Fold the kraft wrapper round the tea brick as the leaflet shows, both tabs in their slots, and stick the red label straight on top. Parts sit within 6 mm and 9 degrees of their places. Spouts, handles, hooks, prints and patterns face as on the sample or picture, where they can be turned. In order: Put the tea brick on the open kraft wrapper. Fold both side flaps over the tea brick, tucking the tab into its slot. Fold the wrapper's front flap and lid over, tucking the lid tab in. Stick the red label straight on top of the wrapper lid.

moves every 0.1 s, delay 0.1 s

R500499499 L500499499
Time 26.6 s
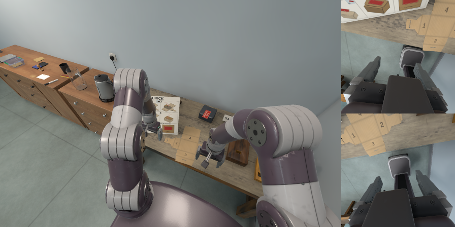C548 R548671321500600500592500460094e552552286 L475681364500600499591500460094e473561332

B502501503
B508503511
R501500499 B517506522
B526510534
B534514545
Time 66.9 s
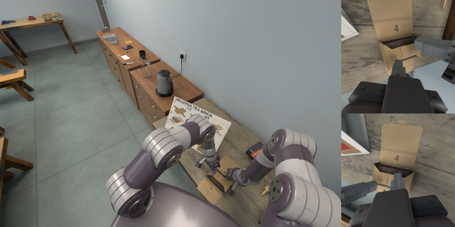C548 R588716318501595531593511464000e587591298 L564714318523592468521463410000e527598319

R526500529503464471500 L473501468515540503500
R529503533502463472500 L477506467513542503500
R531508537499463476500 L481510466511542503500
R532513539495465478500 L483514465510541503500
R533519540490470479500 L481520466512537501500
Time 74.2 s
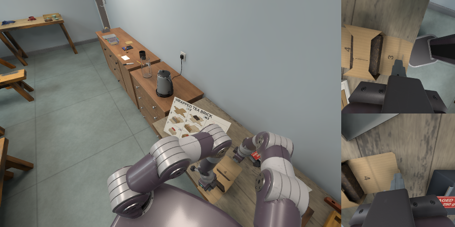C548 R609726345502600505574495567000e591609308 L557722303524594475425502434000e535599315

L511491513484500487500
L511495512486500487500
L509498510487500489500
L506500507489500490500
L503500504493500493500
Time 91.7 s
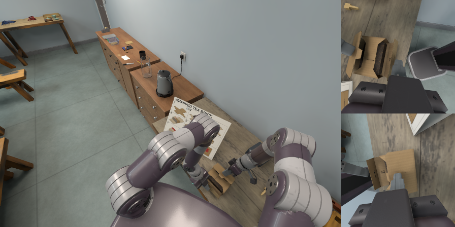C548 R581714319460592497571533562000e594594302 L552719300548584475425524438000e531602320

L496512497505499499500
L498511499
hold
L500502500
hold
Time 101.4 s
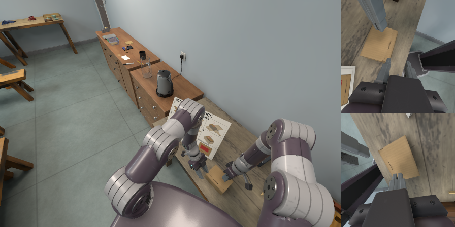C548 R579708310484598491593518533002e584582304 L546709318539582458431495428040e518592336

R518492504495525486500 L457490518506490513500
R530493514500532488519 L449489521507489515521
R540494522504536490500 L444488522508488516500
R547496528507537492511 L446488521508489515510
R551497532506536494500 L456489516506491513500
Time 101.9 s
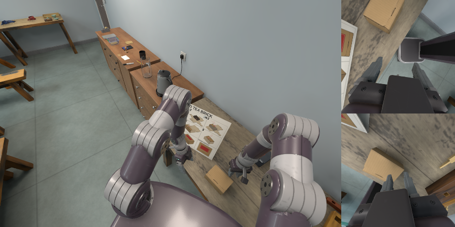C548 R595705319499600496598500478043e588579303 L521703329524594475449490415094e504579339

R554499534504535496508 L468492511505493510500
R555501534502534498500 L482496505503496506500
R555502534501533499508 L493499501
R553501533501531499500
R550501531501529499503
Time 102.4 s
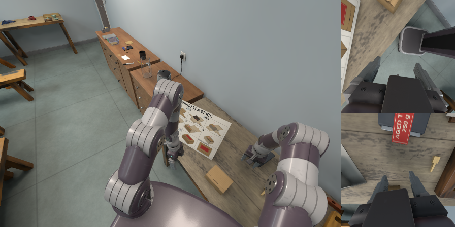C548 R622705337501600498568498427059e599591302 L512701332517597480455490411094e500576339

R539500524501523500500
R528500517501517500500
R514500509501510499500
R505500503
hold
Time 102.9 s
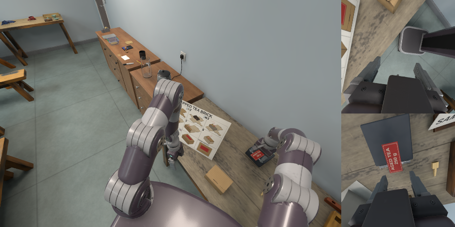C548 R635706344501600499546498411062e604603302 L512701332517597480455490411094e500576339

hold
hold
hold
R499511502500499501494
R499522504501498501492
R499525502
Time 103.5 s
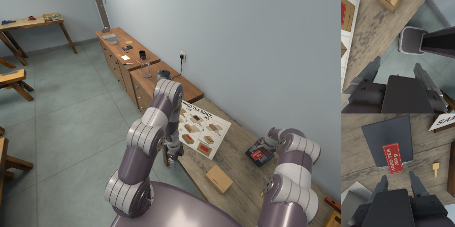C548 R635709345500600499547499412054e604608302 L512701332517597480455490411094e500576339

R500520500
R500511499
R499503499
hold
R499499499500500500485
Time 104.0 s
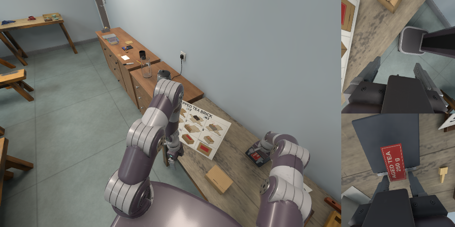C548 R635716346500600500548500412054e604614302 L512701332517597480455490411094e500576339

hold
hold
hold
hold
R499499499500500500494
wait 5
R500498498
hold
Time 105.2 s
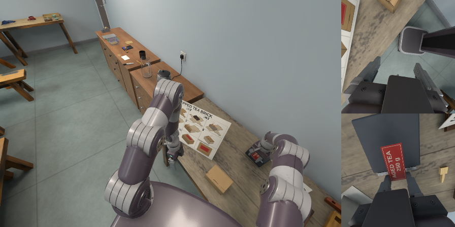C548 R635716346500600499548500412044e604614302 L512701332517597480455490411094e500576339

hold
hold
R499492498
R497484497500502499500
R485479493500508500500
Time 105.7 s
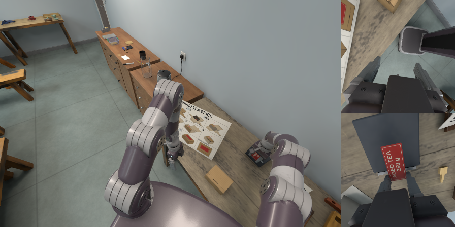C548 R635714345500600500548500412044e604610302 L512701332517597480455489411094e500576339

R472479490500515500500
R459486486500523500500
R451495484500529500500
R448500483500532501500
R447501483500533501500
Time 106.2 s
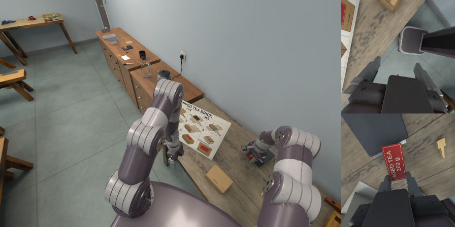C548 R618708339501600500513500401044e596592304 L512701332517597480455489411094e500576339

R447501483500533501500
R447501483500532501500
R447501482500532501500
R447501482500533501500
R447505483500532501500e469496512 Le500501499
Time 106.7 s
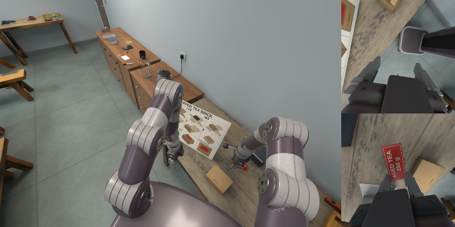C548 R591709331500600500456500410044e581585307 L512701332517597480455489411094e500576339

R449510484500530501500
R458514487500523501500
R471516490500516500500
R485510495500508500500
hold
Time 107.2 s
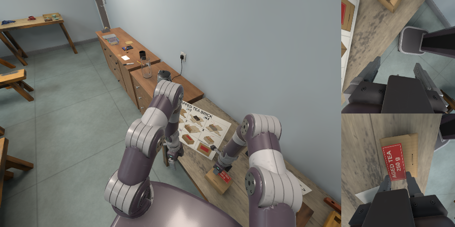C548 R571716324500600500423500436044e569589312 L512702332517597480455490411094e500577339

hold
R500499499
hold
hold
hold
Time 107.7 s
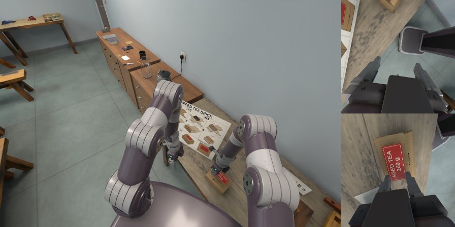C548 R570716324500600500423500437044e569589312 L512702332517597480455490411094e500577339

hold
hold
R501500499
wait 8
L500500498
hold
hold
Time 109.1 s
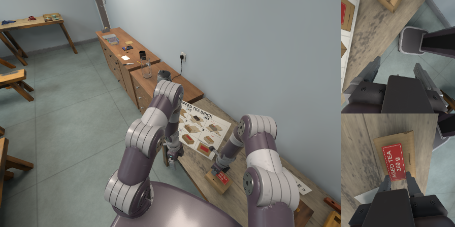C548 R570716324500600500423500437044e569589312 L512702332517597480455489411094e500577339

hold
R500506500500501500500
R500513500
R500514499501501501500
R500509499501500501512
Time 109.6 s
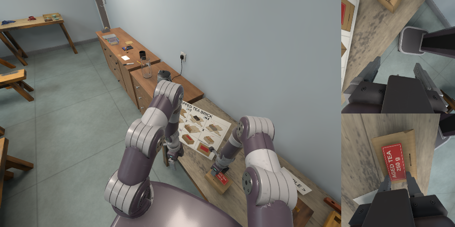C548 R570720324500600500422500437044e569593313 L512702332517597480455490411094e500577339

R500504498
hold
hold
R499500499
hold
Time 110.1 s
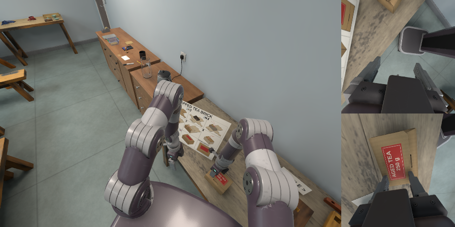C548 R570722324499600500422499437056e569594313 L512702332517597480455490411094e500577339

hold
hold
R503493496500500500489
R506489491500500500468
R510491486
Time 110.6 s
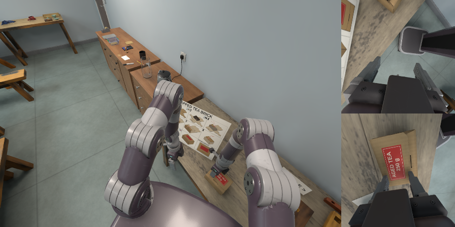C548 R571719323499600500422500437026e570592311 L512702332517597480455489411094e500577338

R511498482500500500488
R510504483
R507507488
R504509493
R501509497
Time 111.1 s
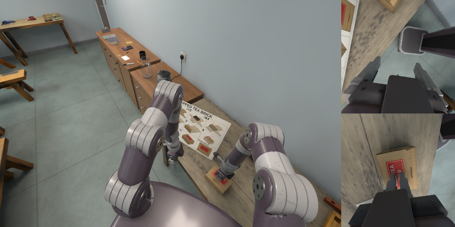C548 R576721317499600500422499437014e574594306 L512702332517597480455490411094e500577339

hold
R499505498
hold
hold
R499491498
R500477497499500500520
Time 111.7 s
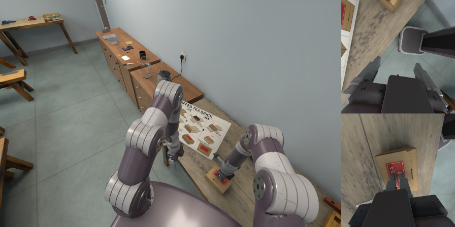C548 R576722316500600500422500437014e574593307 L513702332517597480455490411094e500577339

R501462497
R501454492500500500540
R502451488500500500539
R504452485499501500530
R503460485
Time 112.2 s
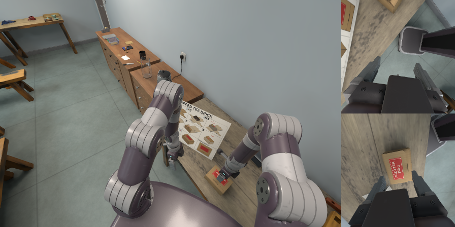C548 R577701313500600501422500437088e575571301 L512702332517597480455489411094e500577339

R502470488499500500500
R501483493
hold
hold
hold
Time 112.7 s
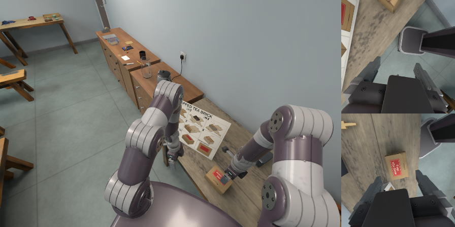C548 R578690310500600500422500438094e575564297 L512702332517597480455490411094e500577339

hold
R500499499
hold
hold
hold
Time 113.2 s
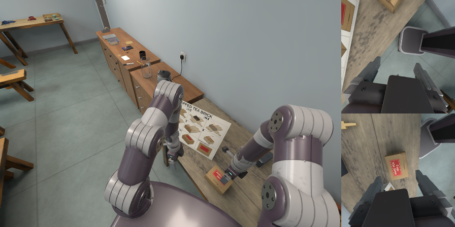C548 R578690310500600500422499438094e575564297 L512702332517597480455490411094e500577339

hold
hold
hold
hold
hold
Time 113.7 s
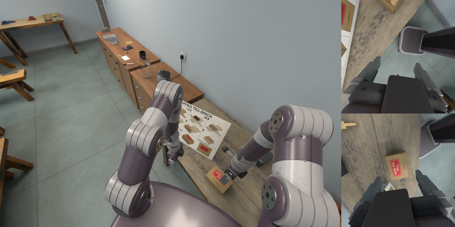C548 R578690310500600500422499438094e575564297 L512702332517597480455490411094e500577339

done
